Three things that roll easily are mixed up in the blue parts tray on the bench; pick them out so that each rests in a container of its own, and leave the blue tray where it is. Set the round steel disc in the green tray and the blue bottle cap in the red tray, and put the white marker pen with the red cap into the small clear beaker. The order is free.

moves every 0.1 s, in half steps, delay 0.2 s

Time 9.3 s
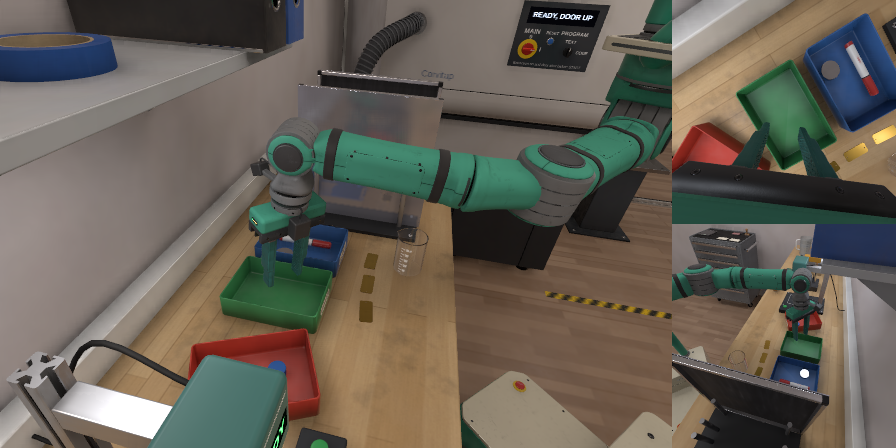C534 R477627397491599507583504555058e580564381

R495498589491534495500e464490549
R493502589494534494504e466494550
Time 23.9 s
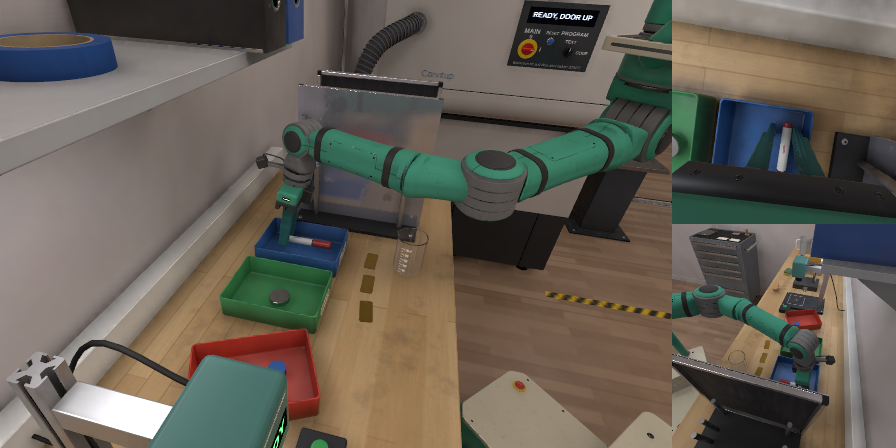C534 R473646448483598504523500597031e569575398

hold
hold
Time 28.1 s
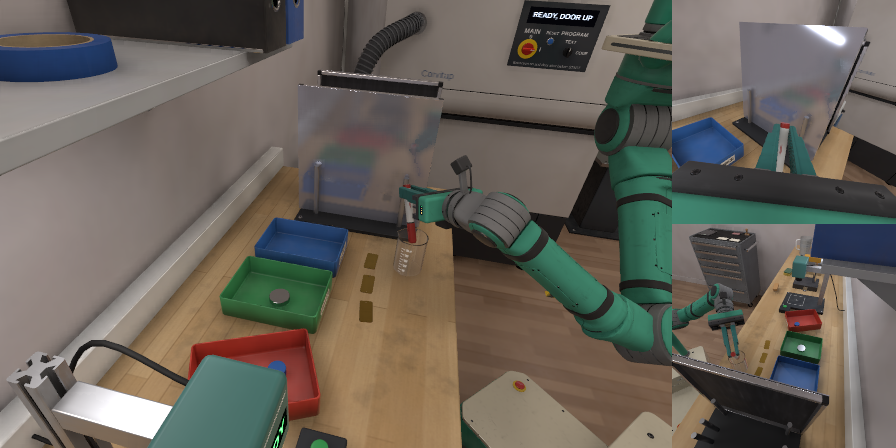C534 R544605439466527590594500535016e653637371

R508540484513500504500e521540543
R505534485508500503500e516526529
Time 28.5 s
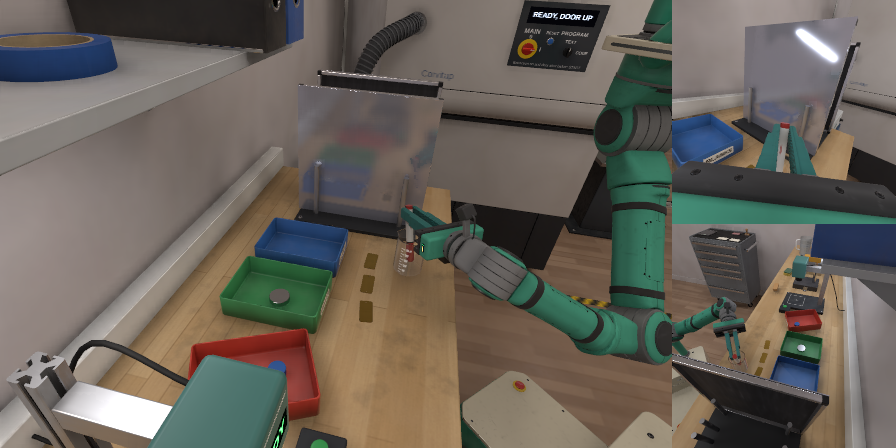C534 R546615435465513593593500536016e658648381

R501510496500500500524e503502503
R501504498
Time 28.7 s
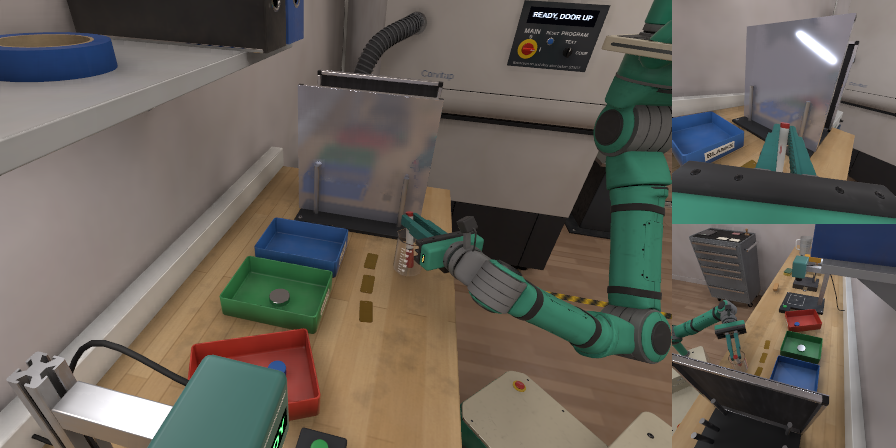C534 R546618434465513593593500536016e659648382

hold
hold
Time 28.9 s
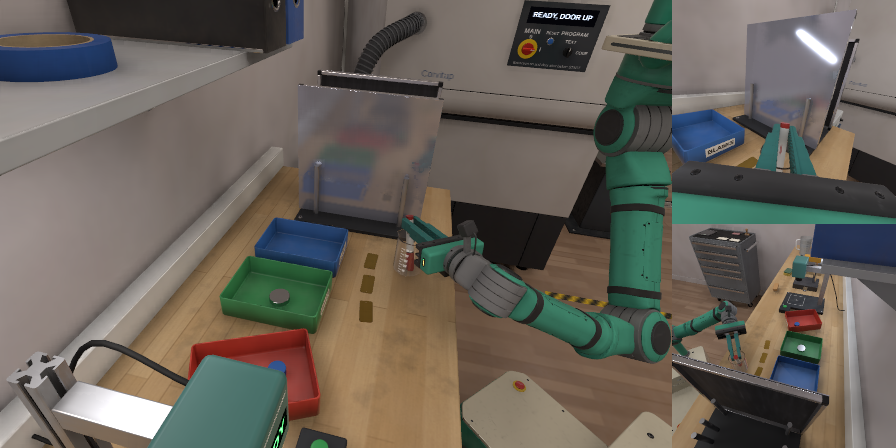C534 R546619434465512593593500536036e659649382

R499500502
hold
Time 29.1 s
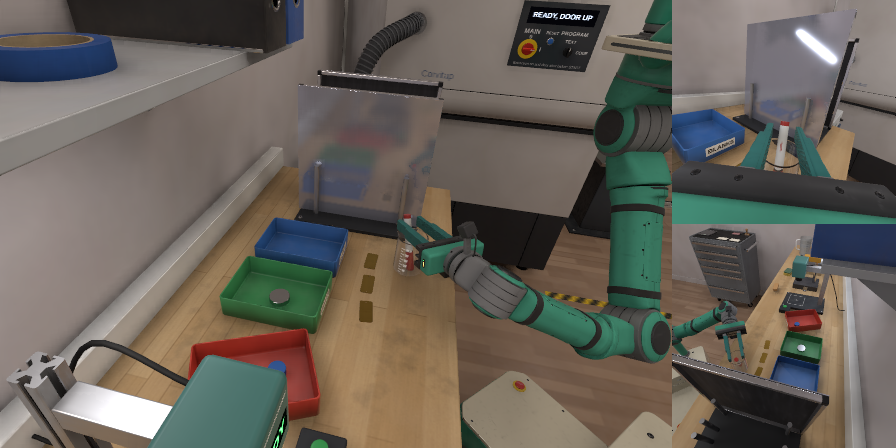C534 R546619434465512593593500536040e659649382

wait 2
R504496487
R512488472
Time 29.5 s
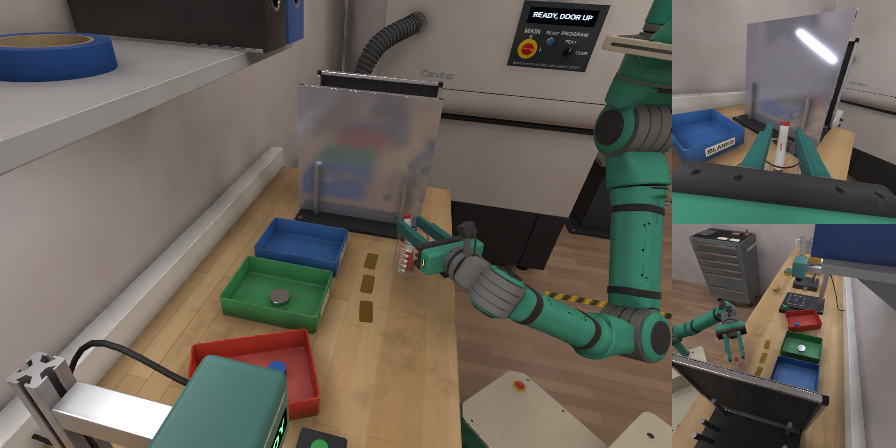C534 R546619434465512593593500536040e659649382

R518474453496500499500
R522462442489500494500e510452446
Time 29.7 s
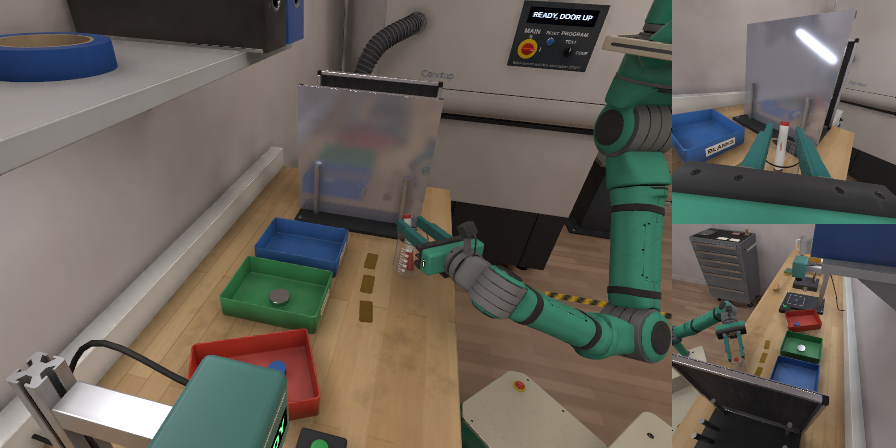C534 R547618432465512593593500536040e660648381

R520452448480500491500e506430426
R515444461473500491500e497416421
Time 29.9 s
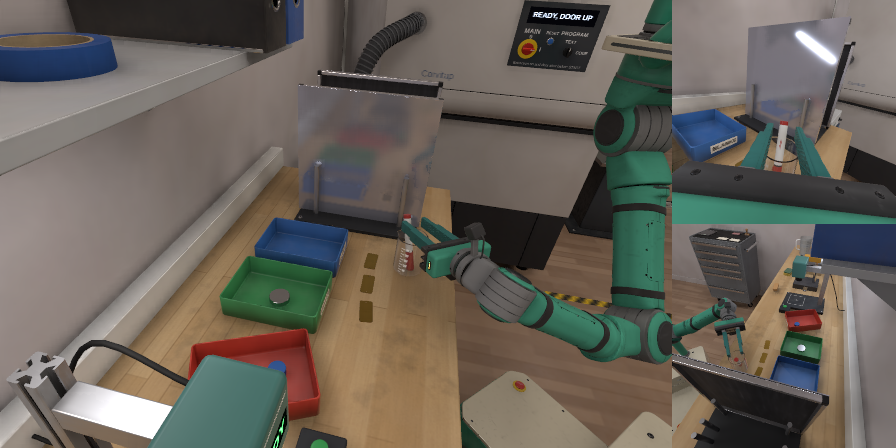C534 R549615426465515592593500536040e661643375

R510450476475500492500e491422434
R505458485481500494500e489436450
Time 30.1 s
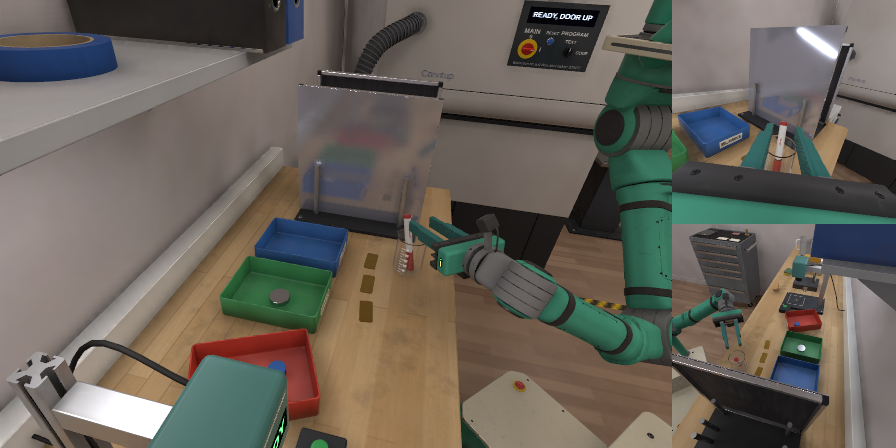C534 R551609421465525591593499536040e661634367

R503470491489500496500
R503478492
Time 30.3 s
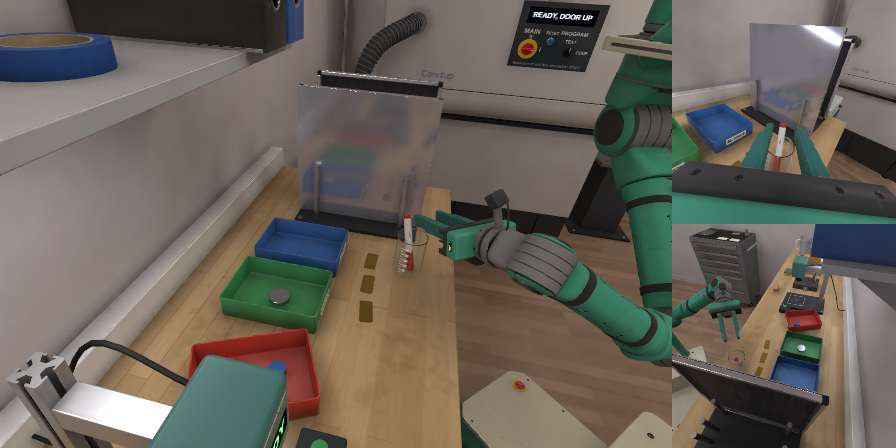C534 R552604418466534588593500536040e660626361

R501488496
R500496500501500498500
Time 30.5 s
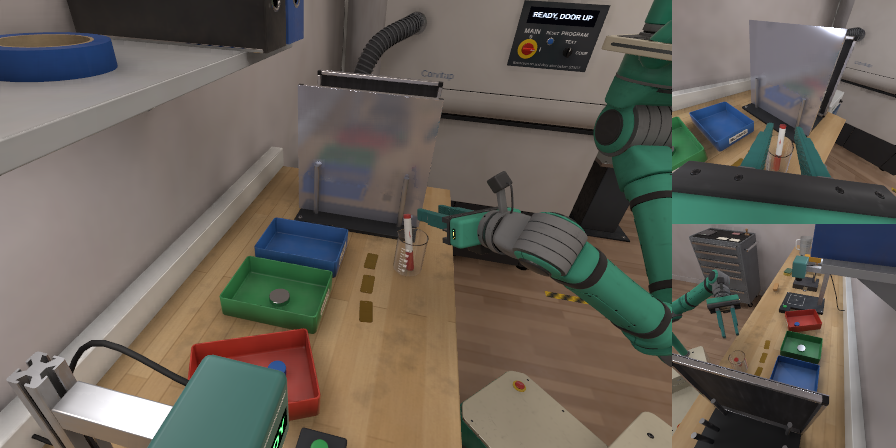C534 R553601417467537587593500536040e659624359

hold
hold
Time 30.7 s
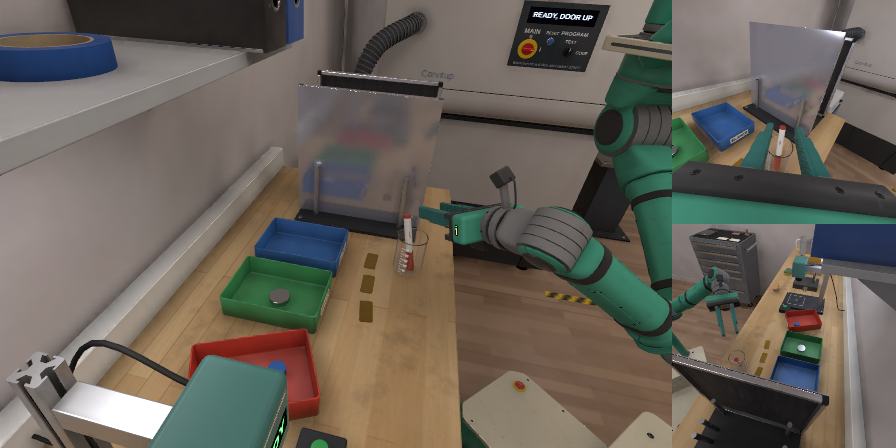C534 R553600417467537587593500536040e659623359

hold
hold
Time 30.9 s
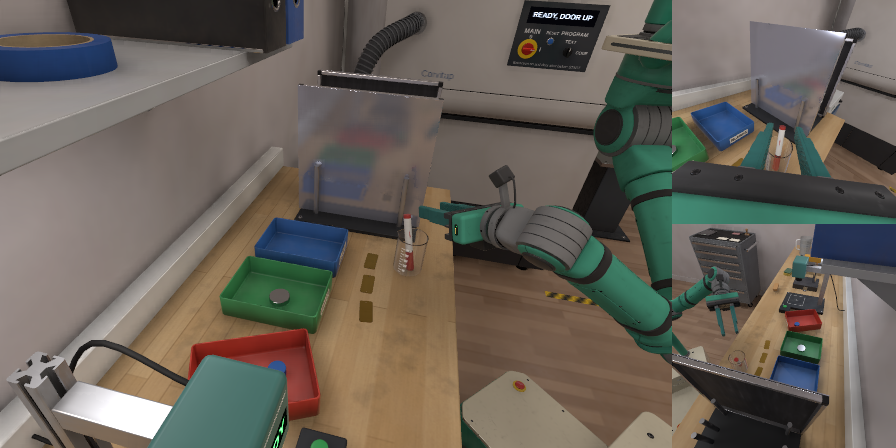C534 R553600417467537587593499536040e659623359

hold
hold
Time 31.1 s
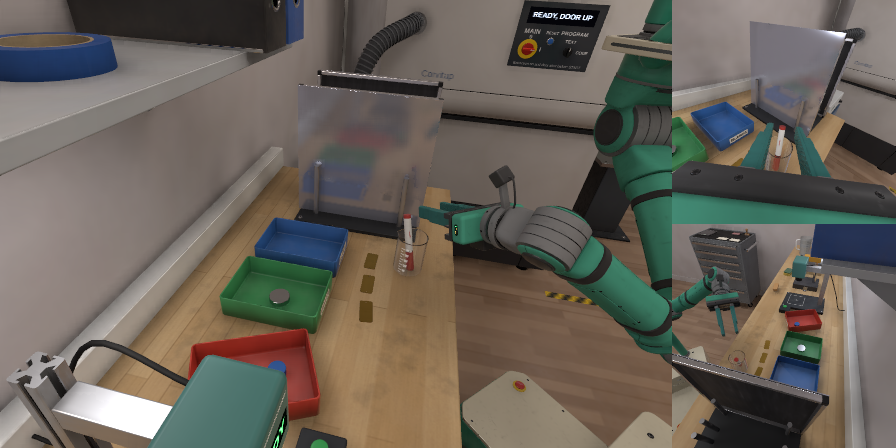C534 R553600417467537587593499536040e659623359

hold
hold
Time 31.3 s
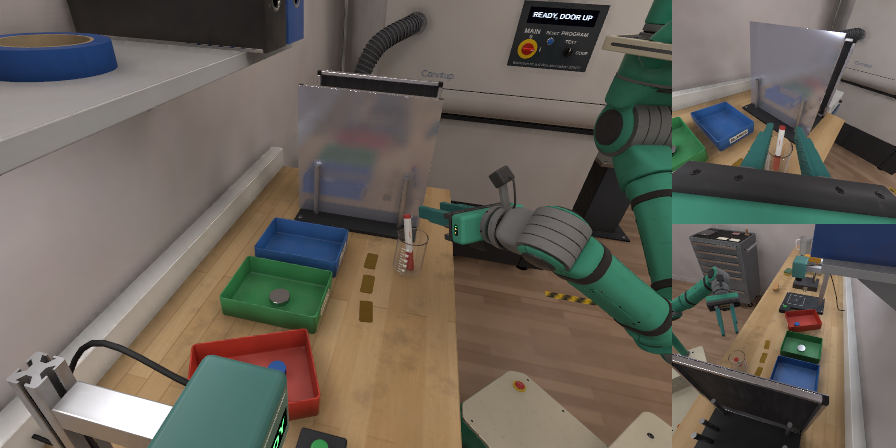C534 R553600417467537587593499536040e659623359

hold
hold
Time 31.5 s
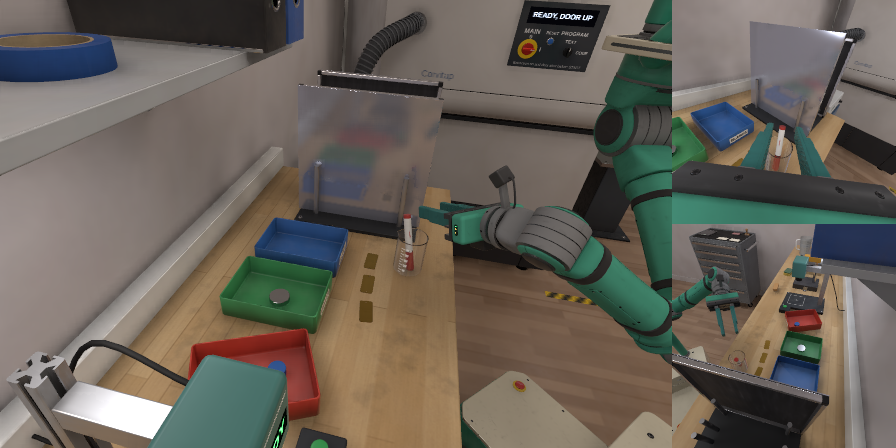C534 R553600417467537587593499536040e659623359

done
